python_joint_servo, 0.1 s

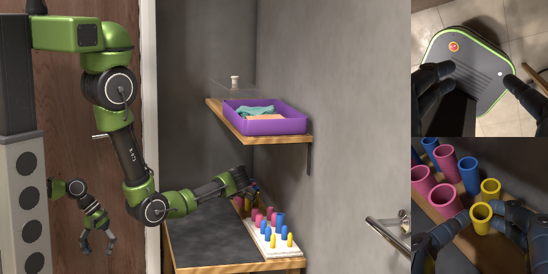R joints 16 11 88 58 -72 46, 691 -272 792, 81 3 -59, 3 -100 0, 17, tips 0 -16 145, 12 18 146, -12 19 147. L joints -34 -32 117 23 -52 142, 258 60 645, 0 0 -100, 45 -89 0, 56, tips 0 37 145, 12 -36 147, -12 -36 146. Torso joints 528. Base. Camera -873 -1267 1480, 77 59 -24, 61 -80 0
right.servo_j([0.288, 0.186, 1.541, 1.011, -1.257, 0.795])
right.gripper.move(0.017)
right.move_thumb(0.000, -0.016, 0.145)
right.move_index(0.012, 0.018, 0.146)
right.move_middle(-0.012, 0.019, 0.147)
left.servo_j([-0.595, -0.551, 2.049, 0.406, -0.904, 2.478])
left.gripper.move(0.056)
left.move_thumb(0.000, 0.037, 0.145)
left.move_index(0.012, -0.036, 0.147)
left.move_middle(-0.012, -0.036, 0.146)
torso.move(0.528)
base.move(0.000, 0.000, 0.000)

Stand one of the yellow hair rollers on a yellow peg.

right.servo_j([0.287, 0.188, 1.547, 1.009, -1.261, 0.803])
right.gripper.move(0.003)
right.move_thumb(0.000, -0.007, 0.142)
right.move_index(0.012, 0.011, 0.144)
right.move_middle(-0.012, 0.011, 0.144)
